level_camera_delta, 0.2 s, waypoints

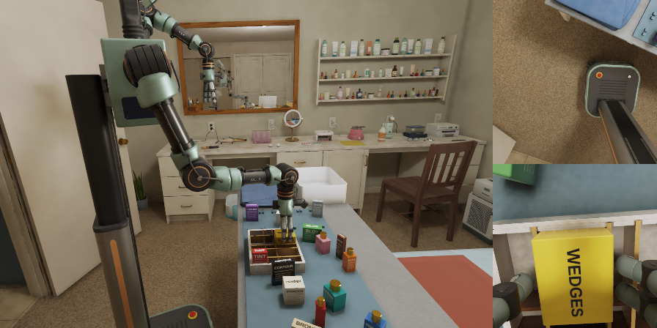R 129 555 877, 0 100 0, 2 0 -100, 63, tips 0 -41 145, 12 39 146, -12 40 147. L -184 91 1369, 0 100 0, 37 0 -93, 126, tips 0 75 145, 12 -74 147, -12 -74 147. Base. Camera 633, -1 30 95, 100 3 0

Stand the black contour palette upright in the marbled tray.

R500480496500499500501i500500500m500501500 L500500500500500500500 B500500500
